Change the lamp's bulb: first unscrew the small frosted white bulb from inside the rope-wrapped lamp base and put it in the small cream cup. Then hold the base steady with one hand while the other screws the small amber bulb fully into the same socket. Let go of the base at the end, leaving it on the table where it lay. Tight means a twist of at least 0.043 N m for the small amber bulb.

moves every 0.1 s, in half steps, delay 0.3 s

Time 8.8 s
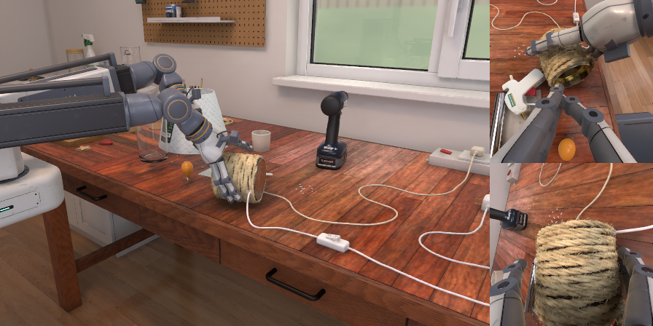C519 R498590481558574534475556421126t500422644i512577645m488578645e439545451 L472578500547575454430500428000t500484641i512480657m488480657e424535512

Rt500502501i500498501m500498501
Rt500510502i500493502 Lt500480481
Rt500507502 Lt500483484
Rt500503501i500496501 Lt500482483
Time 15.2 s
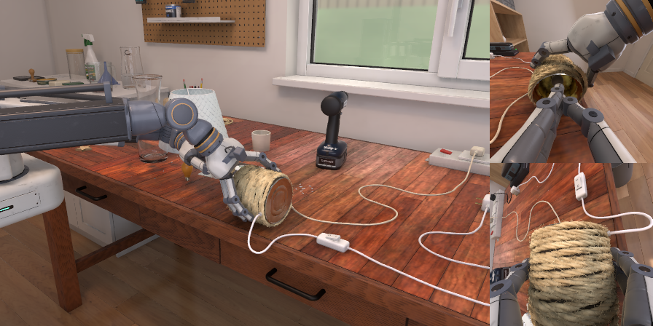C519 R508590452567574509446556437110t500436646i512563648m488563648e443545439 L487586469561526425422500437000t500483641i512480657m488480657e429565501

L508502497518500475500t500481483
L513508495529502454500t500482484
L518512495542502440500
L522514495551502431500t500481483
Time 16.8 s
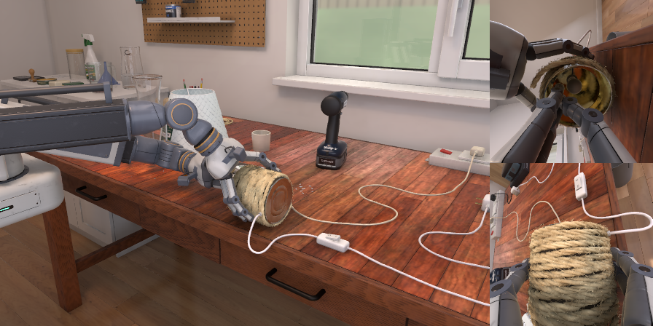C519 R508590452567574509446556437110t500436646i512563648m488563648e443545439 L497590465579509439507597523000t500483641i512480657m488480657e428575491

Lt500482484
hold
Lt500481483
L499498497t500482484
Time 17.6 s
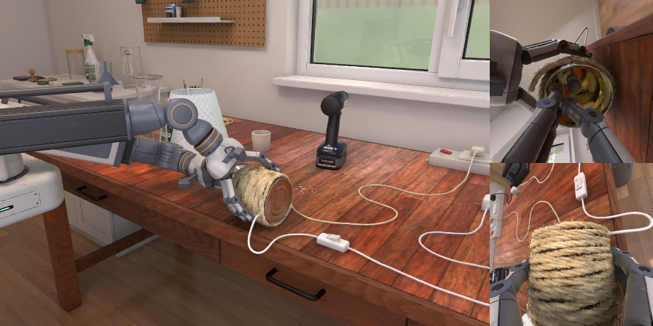C519 R508590452567574509446556437110t500436646i512563648m488563648e443545439 L498590464579509439510596527000t500483641i512480657m488480657e428576491

L518502480t500481483
L513504486t500482484
L511514496t500481484
L506522501491500505500t500481483
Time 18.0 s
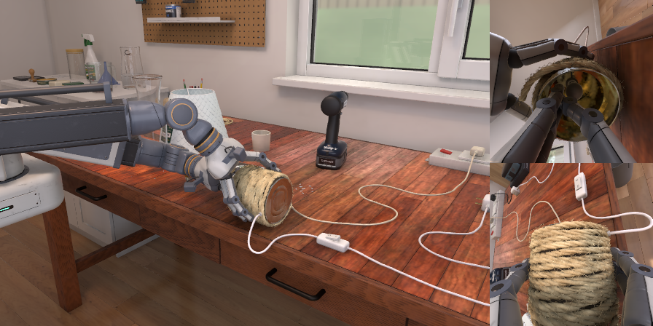C519 R508590452567574509446556437110t500436646i512563648m488563648e443545439 L502591460578509439510596527000t500483641i512480657m488480657e432577488

L501516498462496531500t500482484
L496508494432494559500t500482484
L494504493415492572500t500483484i500507499m500511499
L495502491412490574500t500484485m500513498
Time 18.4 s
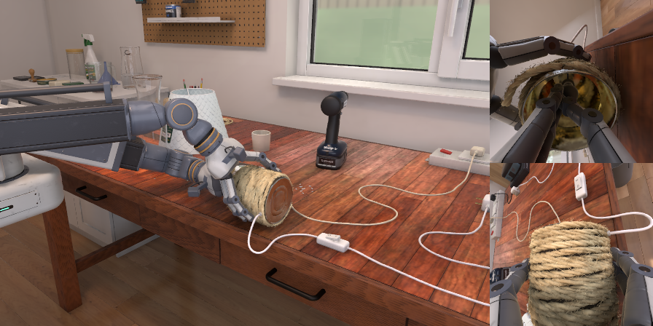C519 R508590452567574509446556437110t500436646i512562648m488563648e443545439 L503593460578508438507597521000t500482641i512478657m488477658e434579488

L495500491414490575500m500516498
L493498490412492574500t500484485
L493496490412492574500t500485486i500510499
L494494489412492574500i500512498m500519497
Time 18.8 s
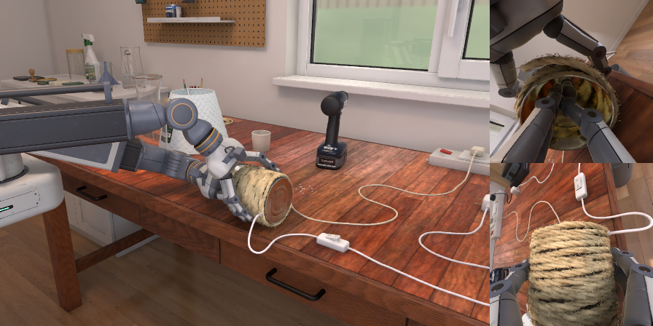C519 R508590451567574509446556437110t500436646i512562648m488563648e443545439 L503593459579508439462584462000t500481640i512477658m488476658e433580487

L495490491413492573500i500514498m500521496
L496488494413492573500t500486487i500515497m500522495
L496488494411494572500i500515497m500523494
L497486497410492574500i500509498m500521495
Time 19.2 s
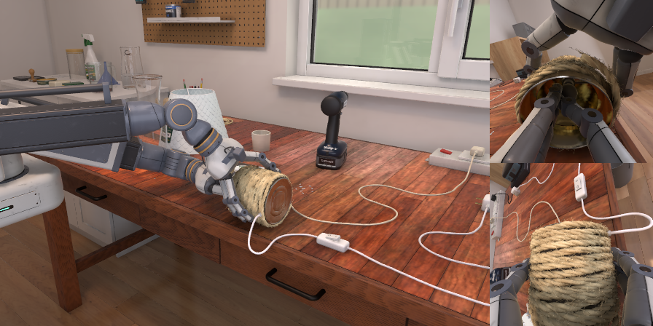C519 R508590451567574509447556437110t500437646i512563647m488564647e443545438 L502592458579508439438509422000t500481640i512478658m488478658e432578486

L498486499410492574500t500486488i500507498m500521495
L497486501411492572500i500506498m500523494
L499486502411492572500i500506498m500524494
L502486505411490572500t500487489i500507497m500526493
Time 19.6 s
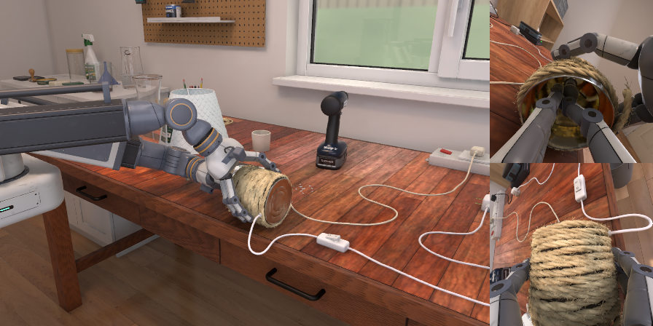C519 R508589451567574509447556437110t500437646i512564647m488565647e443545438 L503591458578510439460433438000t500481640i512479657m488479657e433577486

L504488506411490572500i500507497m500527493
L504490506419490562500t500487489m500528492
L502490505451494537500i500509497m500529491
L500492504481498513500t500489491i500514496m500530490
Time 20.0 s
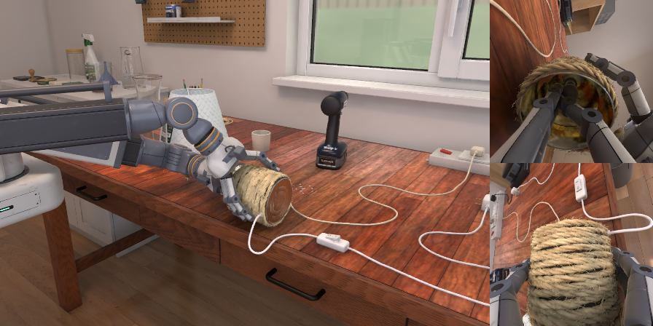C519 R508589451567574509446556437110t500436646i512563647m488564647e443544439 L504590459578510438508400494000t500480639i512478657m488480657e434576487

Rt500528503i500485502m500484503 Lt500489492i500512498m500530490
Lt500487489i500513498m500532488
L499494502t500490493i500515498m500532488
L495506502t500489491i500517497m500533487
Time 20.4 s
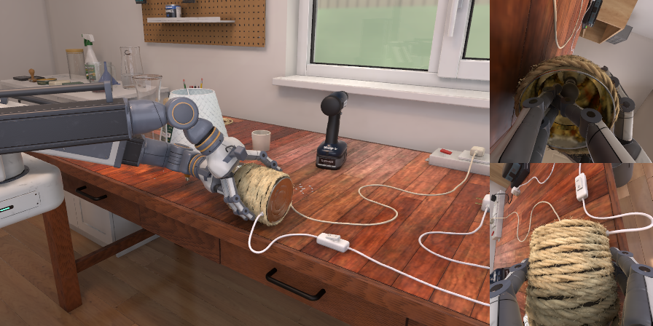C519 R509589452567574509446556437110t500435645i512562648m488562648e443545439 L504590459578510438525404516000t500479639i512478656m488482656e434576488

L491516500509500491500t500489491i500522495m500533487
L494514504540502465500t500490492i500519496m500508499
L498506504573506441500t500487489i500507499m500500502
L501500503589510428500t500488490i500504500m500499502
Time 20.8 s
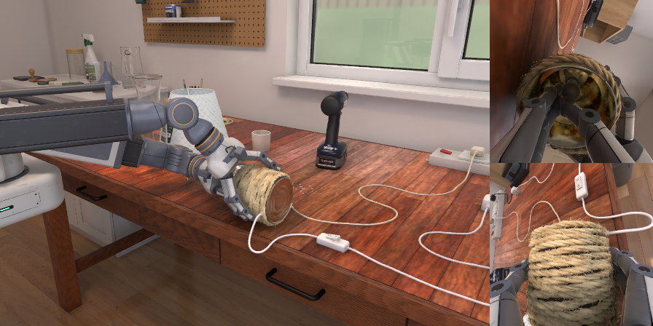C519 R508590452567574509446556437110t500435646i512562648m488563648e443545439 L503592459578509438523404515000t500479640i512480656m488488654e433578488

L502496501590510426500t500488490i500504500m500499501
L501496503590510426500t500488490m500501500
L499494502590510426500t500486488i500507499m500503500
L500494500591510425500t500490492i500507500
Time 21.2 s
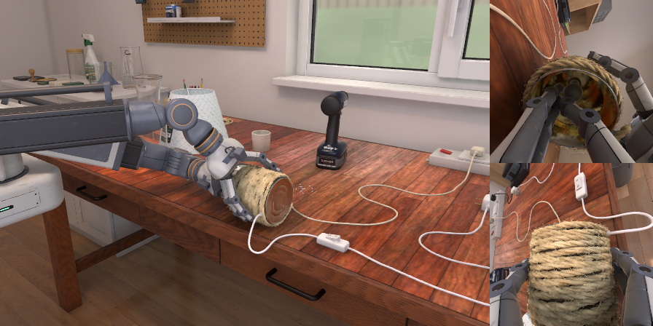C519 R508590452567574509446556437110t500435646i512562648m488563648e443545439 L503593460578509438477412459000t500479640i512479657m488479657e434578488

L500494500591510425500
L498494499590510426500t500489491i500507499m500507499
L498494499590510426500t500486489i500503500m500508498
L499494497590510426500t500487491m500507498
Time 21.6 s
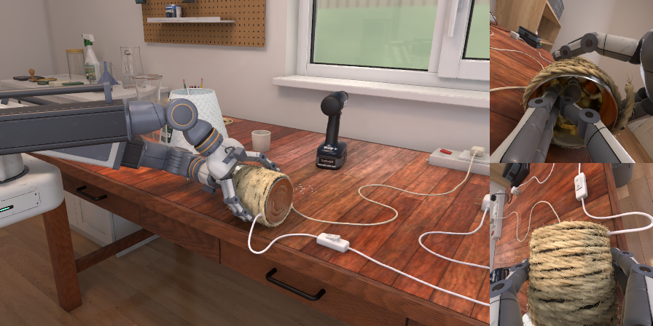C519 R508590451567574509446556437110t500435646i512562648m488563648e443545439 L504592460578509438444466424000t500479640i512477658m488477658e434578489

L497494497590510426500t500488491i500501499m500502499
L497492497590510426500t500490492i500506499
L497492497591510425500t500487490i500506498m500504499
L497494497591510425500t500491494i500507498m500503500
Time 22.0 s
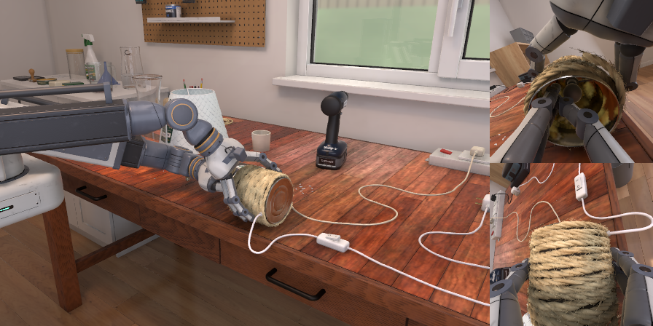C519 R508590451567574509446556437110t500435646i512562648m488563648e443545439 L503592460578509438445556439000t500478640i512474658m488479657e434577488

L495494496590510426500t500490493i500504498m500504500
L496494494590510426500t500492494i500507498m500503500
L498498495583510432500t500491492i500512497m500503500
L501510498552506458500t500493493i500510499
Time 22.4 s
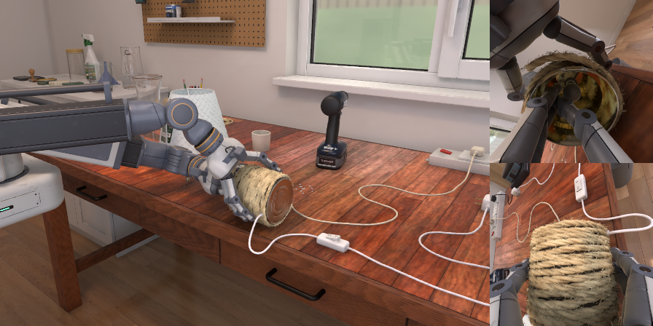C519 R509589451567574509446556437110t500435646i512562648m488563648e443545438 L503591460578509438479597487000t500477640i512477657m488478657e433577488

L504518502510502492500i500509499
L501512498465496530500i500507500
L495504496430492558500i500507500
L494502493413490573500t500492494i500509499
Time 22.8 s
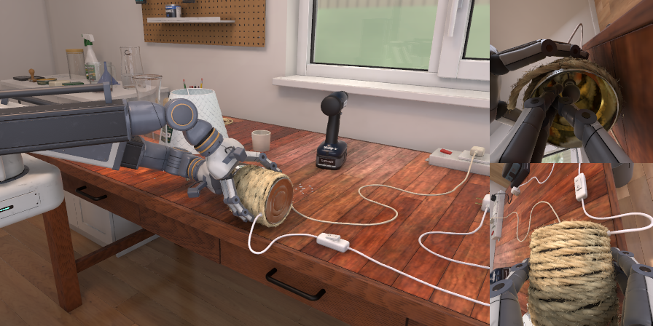C519 R508590451567574509447556437110t500436646i512562648m488563648e443545439 L503593460578508438515594532000t500477640i512478656m488476657e434579488

L495500491409490575500i500507499
L495496491409490575500m500507499
L495496491409492575500t500492494m500509498
L494494493408492577500i500508498m500508498
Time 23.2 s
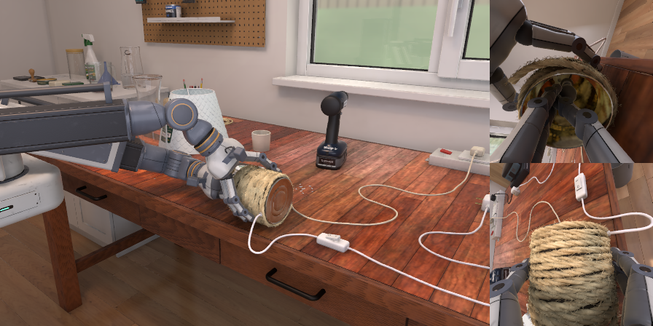C519 R508590451567574509446556437110t500436646i512562648m488563648e443545439 L503594459578508438477596484000t500477640i512477657m488475658e433580488

L494492493408492577500
L494490493409492575500i500509498m500511498
L496490494409492575500t500493495m500510498
L497490497409490575500m500514497
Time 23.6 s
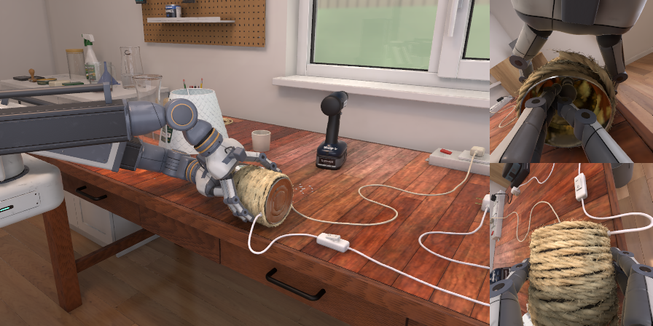C519 R508590451567574509447556437110t500436646i512563647m488563648e443545439 L502593458578508438442544432000t500476639i512476657m488475657e432579487

L499490497409490575500
L498488499407492575500t500493494i500508499m500517496
L499488502407492575500t500493493m500518496
L501490503409490575500i500513498m500517497
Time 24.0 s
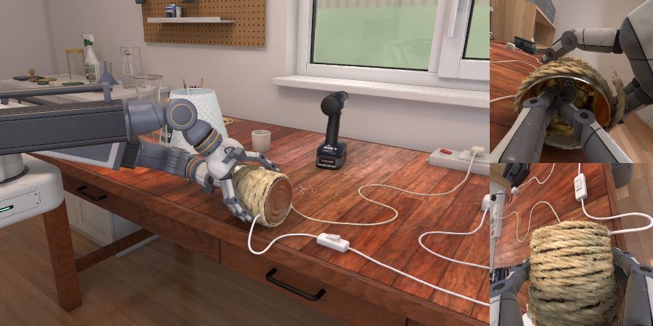C519 R508590451567574509447556437110t500436646i512563647m488564648e443545438 L502591458578509439446462425000t500475639i512476656m488476656e432577487

L500490504410490574500i500509500m500519497
L502492505408490573500t500492493m500520497
L502492505415490567500t500492492m500521496
L502494505449494541500i500509499m500522495
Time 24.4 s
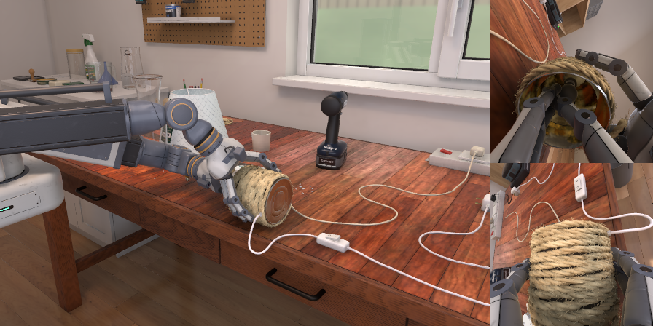C519 R508590451567574509446556437110t500436646i512563647m488564648e443545439 L503591459578510438487406469000t500476639i512476656m488477656e433576487

L501494503483498514500t500491492i500509498m500523494
Li500511498m500524494
Lt500490492i500512497m500525493
L497496501i500515497
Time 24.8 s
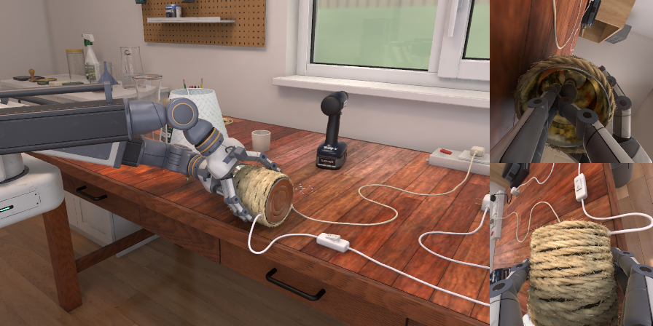C519 R509590451567574509446556437110t500436646i512563647m488564648e443545439 L503590460578509438524404516000t500477639i512475657m488479657e434576488

L494506499i500517496m500524496
L491514500508500493500i500519496m500512497
L495512502539504467500t500489492i500508499m500503498
L499504502571508440500t500489492i500505500m500501498
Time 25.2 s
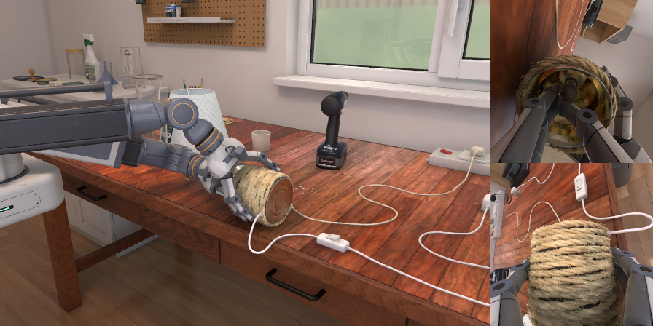C519 R509590451567574509446556437110t500436646i512563647m488564648e443545439 L503591460578509438524404516000t500477639i512477656m488481656e434576488

L501498503587508427500i500505500m500502499
L501496503590508426500t500491492i500507500
L502496501592510427500t500493493i500508499
L500496500592510427500t500493494i500508499m500504500
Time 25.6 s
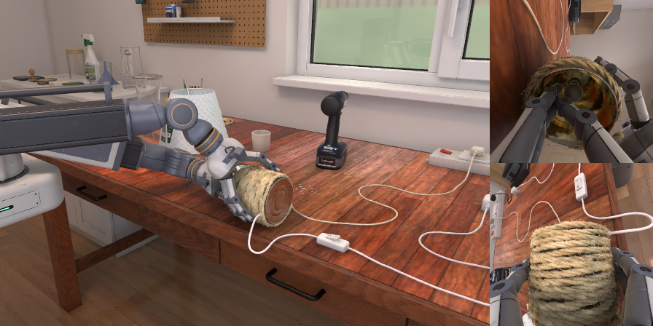C519 R508590451567574509446556437110t500436646i512563647m488564648e443545439 L503593460578508438496402482000t500476639i512477657m488479656e433579488

L500494500591510425500
L500492500591510425500i500507498
L500492500590510426500m500505500
L498494499590510426500i500507498m500503501
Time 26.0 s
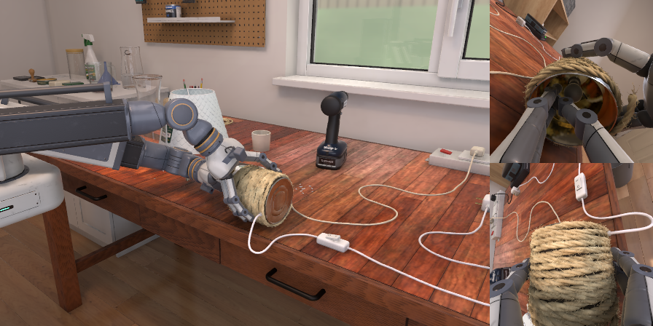C519 R508590451567574509446556437110t500436646i512563647m488564648e443545439 L503593461578509438451447430000t500477639i512477657m488479656e434578489

L498492499590510426500i500506499
L499492497590510426500i500507500m500503500
L499492497591510425500m500502500
L498492495591510425500i500509500m500503499
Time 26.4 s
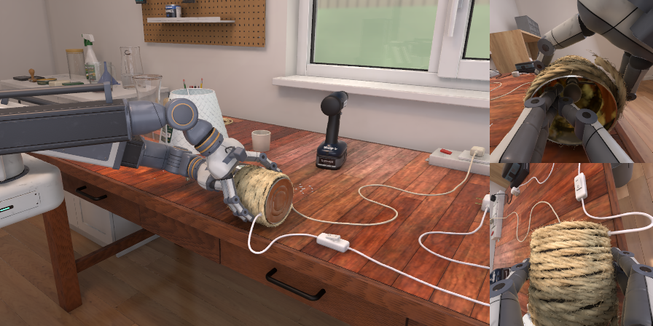C519 R509590451567574509446556437110t500436646i512563647m488564648e443545439 L503592461578509438440538429000t500477640i512479656m488477658e433578489

L498494495590510426500t500492494i500508500m500502499
L496496494590510426500i500506500
L495496496590510426500i500505499m500501499
L497498497583510432500i500508499m500503500
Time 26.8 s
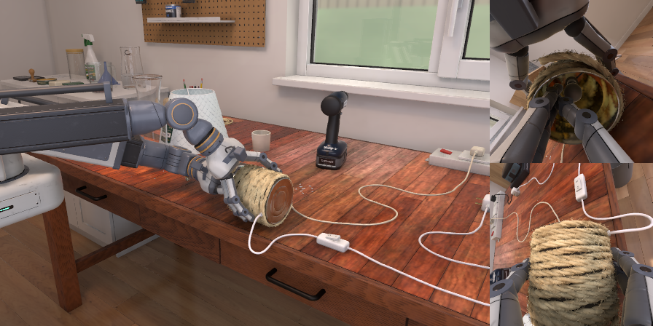C519 R509590451567574509446556437110t500436646i512563647m488564648e443545439 L503591460578509439468590471000t500477640i512478658m488478657e433577488

L503508499552506458500i500505499
L504518502512500492500i500503499m500504500
L500514500464496532500i500502499m500502500
L495504496427492559500t500493493i500504499m500503500
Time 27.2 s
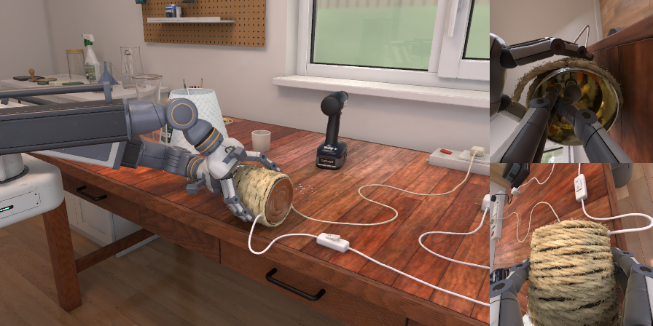C519 R508590451567574509446556437110t500436646i512563647m488564648e443545439 L503592460578508438516593532000t500477640i512477658m488479657e433578488

L494500493412490574500t500493494
L493498492408490577500i500506499
L494496493407492576500m500504499
L495496491407492576500i500506498
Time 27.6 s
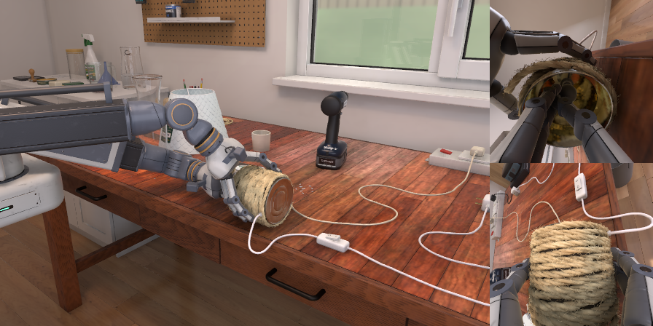C519 R508590451567574509446556437110t500436646i512563647m488564648e443545439 L503594460578508438489599500000t500476639i512476657m488475658e433580488

L494494493406490578500m500505499
L494492493408490579500t500493495m500505499
L496490494407492576500i500505499
L497488497407490576500i500505499m500506498
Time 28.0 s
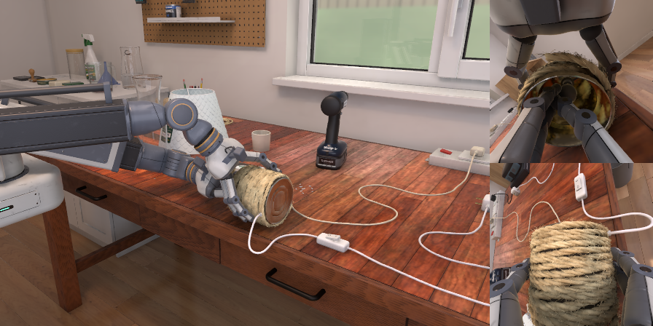C519 R508590451567574509446556437110t500436646i512563647m488564648e443545439 L502593459578508438443551435000t500475639i512476656m488475657e432579487

L499488497407490576500i500505500
L498488499407490576500t500494496m500507498
L502490501407490575500t500494495m500506499
L501490503407490575500i500506500
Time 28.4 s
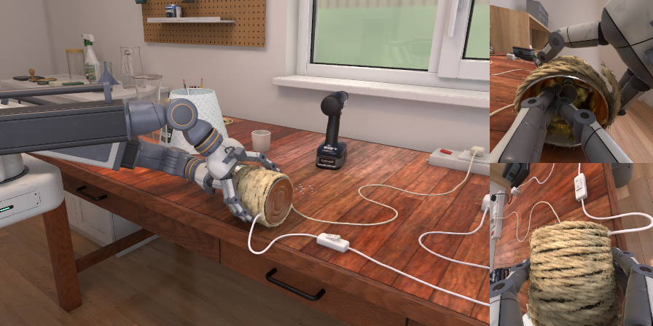C519 R508590451567574509447556437110t500436646i512563647m488564648e443545439 L502591458578509439441478422000t500475639i512477656m488476656e432577487

L503492503407492575500i500508500
L502494505417492568500i500506500m500506500
L503494503448494542500i500506499
Li500505499m500505500
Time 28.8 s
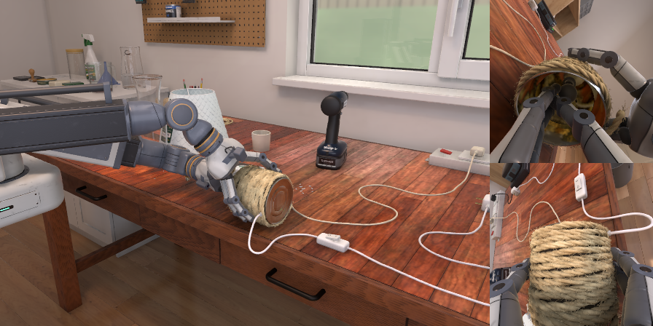C519 R508590451567574509446556437110t500436646i512563647m488564648e443545439 L502590459578509438484407467000t500475639i512475657m488476656e433576487

Lt500494495i500505499m500505500
Li500506499
Lm500506499
Li500507499m500506499
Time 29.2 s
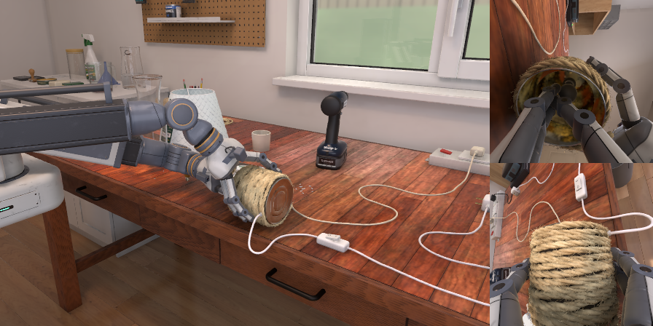C519 R508590451567574509446556437110t500436646i512563647m488564648e443545439 L503590460578509438503401489000t500475639i512475657m488476657e433576488

L498498499i500506499
L496508500i500507499m500505499
L494518504501500498500i500505500m500506498
L490516507510502493500i500505500m500505499
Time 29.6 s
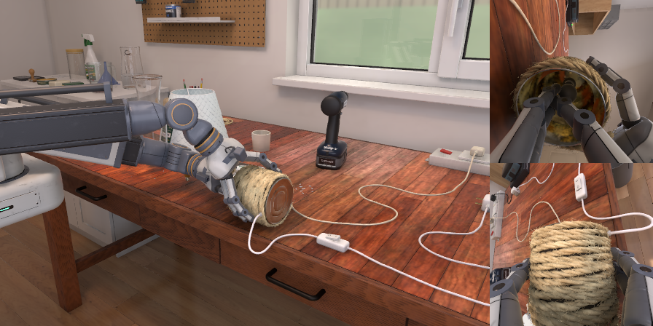C519 R508590451567574509446556437110t500436646i512563647m488564648e443545439 L503590460578509438503401489000t500475639i512476657m488476657e433576488

L489504510523506484500i500506500
L482494516542510470500i500505500
L474492519558512458500i500505499m500504500
L470490524568516451500i500504499
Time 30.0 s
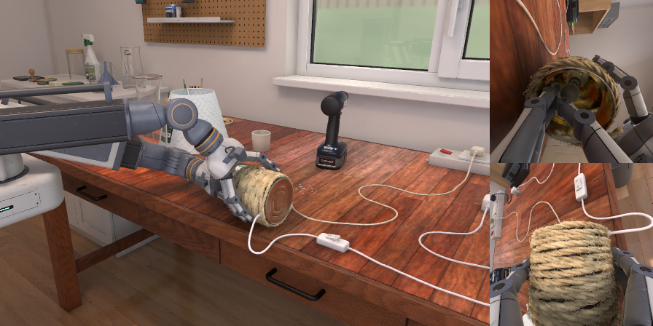C519 R508590451567574509446556437110t500436646i512563647m488564648e443545439 L502593461578509438499401484000t500475639i512476657m488477656e432578489

L465486528572520451500m500504501
L460474535568528460500i500505499
L453462540564536474500
R500498504498496499500 L448452551564540485500i500506500m500504499
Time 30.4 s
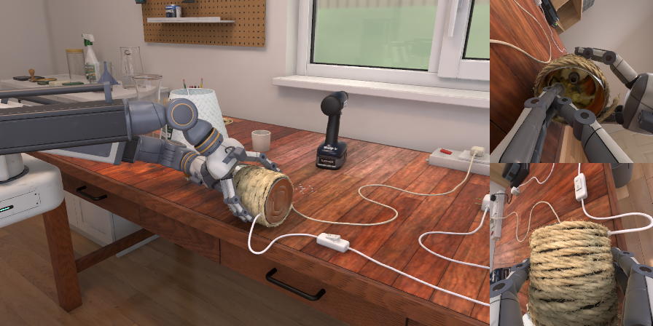C519 R508590451567574509446556437110t500436646i512563647m488564648e443545439 L496592465575514435469421447000t500475639i512476657m488477656e430576493

R503494508499488497500 L447446560564540494500i500504500
R507490519496478494500 L450448572562534504500t500493495i500506500
R509486528493470490500i500482503 L454454583557524510500i500504500m500504499
R506482540491462485500 L458458589553518513500i500505500m500504499
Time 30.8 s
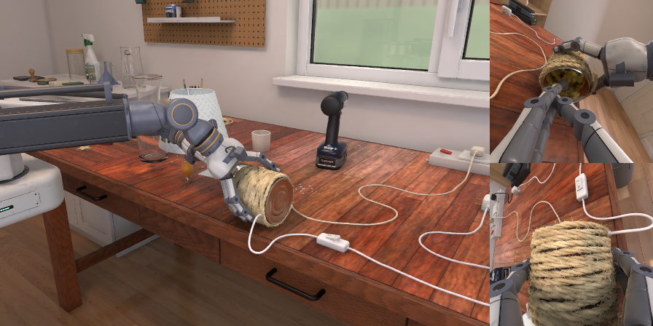C519 R509590452567573509448556436110t500437646i512564647m488564648e443545439 L486584475561535429441460430000t500476640i512476657m488476657e428562502

R503482543491458481500 L461460588553516515500i500504500m500505499
R497484545491456476500i500480503m500480503 L463462587553514515500t500491493m500504500
R492486542492456474500 L466464581548512515500t500489491m500504500
R486486540493458471500 L475472561536508512500t500493495i500505499
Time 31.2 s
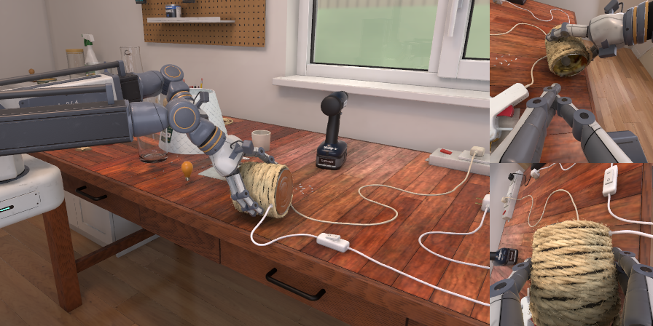C519 R511588459569569521469555423110t500438647i512565647m488566647e444545438 L476576492546566441431484429000t500476640i512475657m488477656e428541512

R481488538496462470500 L485482539524504506500t500490491
R476490533499466469500 L492490518512502503500t500494495
R476492529499468469500 Lt500490492i500505499
R477492522500470471500 Lt500492494i500506498m500505499
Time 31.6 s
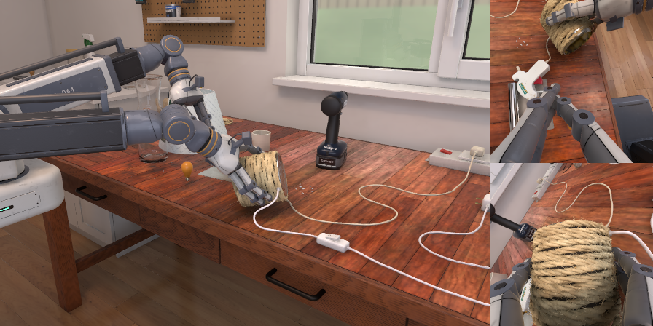C519 R509585468572557539504553415110t500438647i512565647m488566647e441549437 L470571508535585461427499432000t500475640i512475657m488476657e429525516

R477494518502472472500 Lt500493495i500505498
R476494515503476473500 Lt500490493i500506498
R475496513503478473500 Lt500494496i500505499m500505499
R475496511504480471500 Lt500494495i500506500m500507498
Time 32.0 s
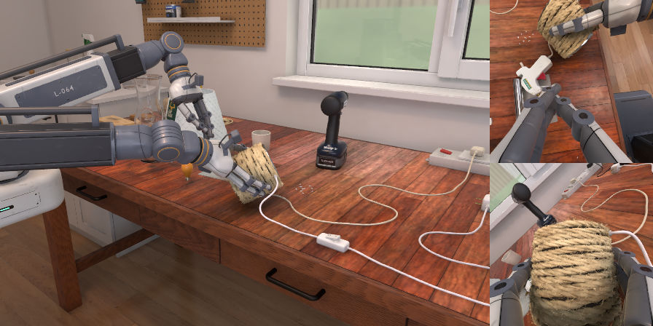C519 R505584474572542555534549419110t500438647i512565647m488566647e436556434 L469570509534587463426500432000t500475639i512476656m488476657e430524516

R474498508507482470500 Lt500495496m500506498
R473500507509484471500 Li500506500
R471500507509486469500 Lt500494495i500506500
R470502504511486466500 Lt500495495i500508500m500505500
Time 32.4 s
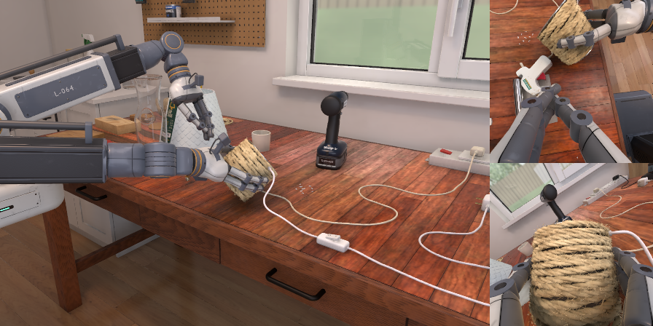C519 R500583477570526567554541427110t500438647i512565647m488566647e433563430 L469570509534587463426500432000t500474639i512475656m488476656e430524516

R469506501512486464500 Li500506500
R470508499514488460500
R469510497514488458500 Lt500493494i500505499m500505500
R472512494516490459500 Lt500492493m500505501
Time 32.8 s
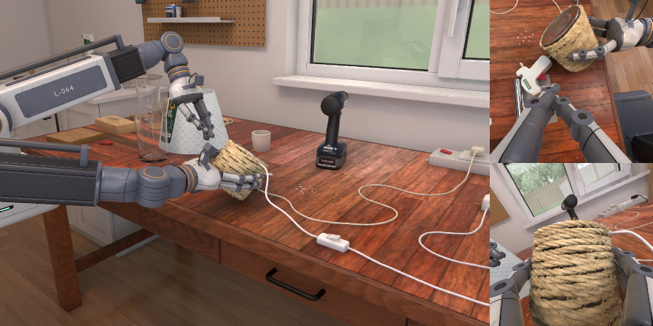C519 R494584479566505575570532436110t500438647i512565647m488566647e429574427 L469570509534587463426500432000t500475639i512475657m488477656e430524516

R475512491515494463500 Lt500494495
R484508493512498473500 Lt500493495i500505499m500505500
R489504495507500484500 Lt500491494i500506499m500504499
R495500498503500493500 Lt500493495i500505499
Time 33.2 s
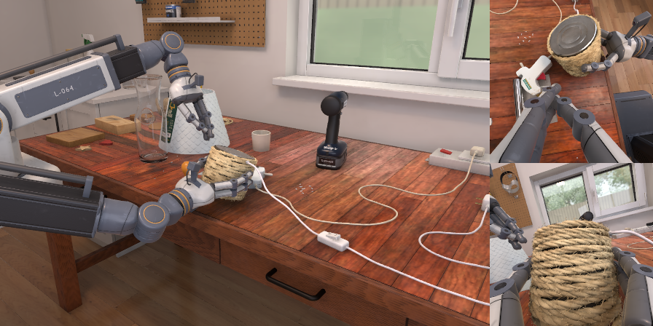C519 R488587478558479579581516444110t500438647i512565647m488566647e428589425 L469570509534587463426500432000t500475639i512476657m488476657e430524516

Lt500490492i500505500
R498496499 Lt500492494i500507499m500506499
Li500507500m500506498
Lt500491493i500506500
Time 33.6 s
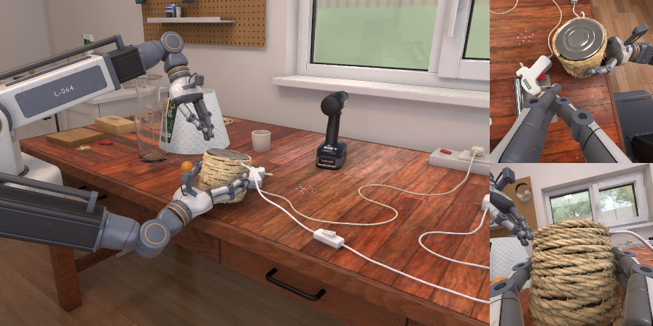C519 R486588477556470577583510445110t500438647i512565647m488566647e429597424 L469570509534587463426500432000t500474639i512476656m488476657e430524516

Lm500505499
Lt500493494i500506500m500505500
R499494502 Lt500492493i500506500
Lt500493495i500506499
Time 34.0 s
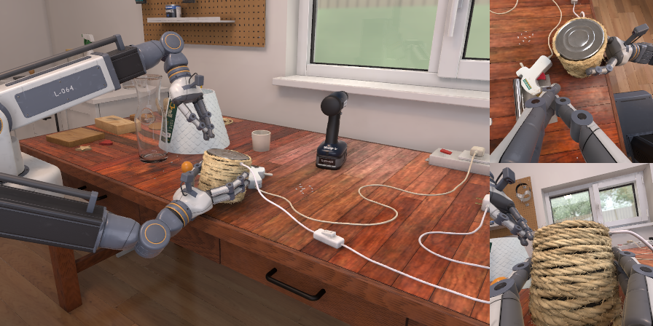C519 R486588477556470577583510445110t500438647i512565647m488566647e429597424 L469570509534587463426500432000t500474639i512474657m488477656e430524516

R497496501t500524501m500479503 Lt500491493m500507500
Lt500491493m500505500
Lt500493494i500505499
Lt500492493i500507498
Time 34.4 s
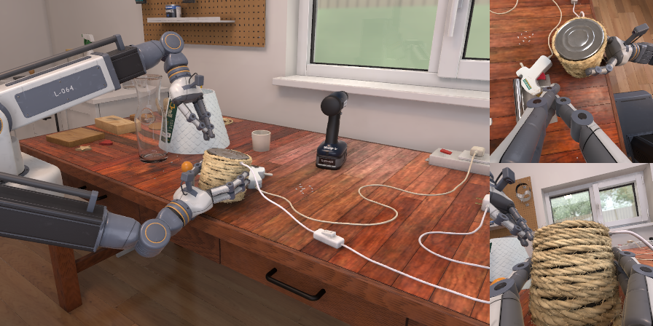C519 R486588477556470578583510445110t500438647i512565647m488566647e429597425 L469570509534587463426500432000t500474640i512474657m488476656e430524516

Lt500497498i500503499m500503500
Lt500522511i500487500m500487500
Lt500555517i500465497m500470498
Lt500586512i500451492m500456493
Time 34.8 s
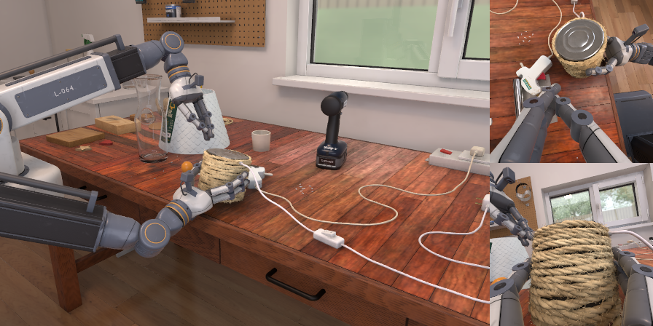C519 R486588477556470578583510445110t500438647i512564647m488565647e429597425 L469570509534587463426500432000t500474639i512475656m488475657e430524516

Lt500579497i500465492m500461490
Lt500549491i500480493m500475491
Li500489495m500486494
Lt500511495i500494497
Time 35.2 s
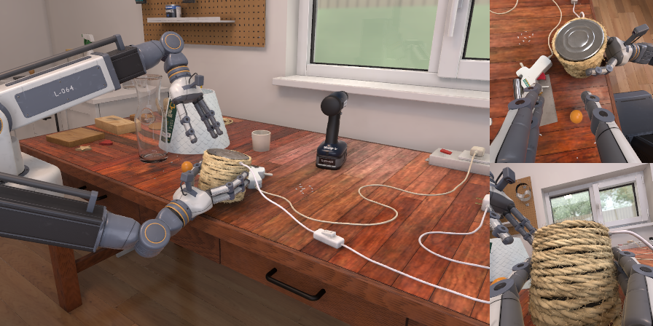C519 R486588477556470578583510445110t500438647i512564647m488565647e429597425 L469570509534587463426500432083t500539656i512437653m488441654e430524516

Li500498498m500492496
R500494500499500502500 Lt500495499i500509499m500507498
R502492501498500505500 Lt500489501i500512500m500512499
R507488503493500515500 Lt500490500i500510499
